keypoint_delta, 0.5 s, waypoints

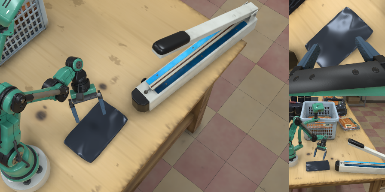R -181 1166 484, 19 80 -57, -95 0 -32, 76. Camera 1244, -1 91 43, 100 1 0

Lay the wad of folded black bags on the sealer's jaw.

R509560480500499501500499501
